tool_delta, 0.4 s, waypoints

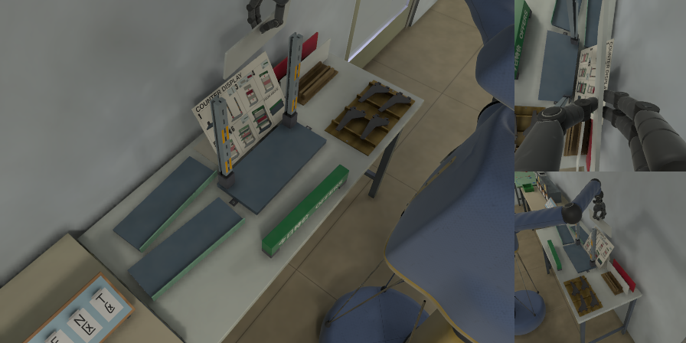R 5 892 1231, -33 94 -4, -79 -25 56, 1, tips 0 -13 176, 15 10 178, -15 10 178. Base. Camera 1399, -1 81 58, 100 1 0

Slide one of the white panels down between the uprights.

R639443436514494513499t500523488i500481491m500482491
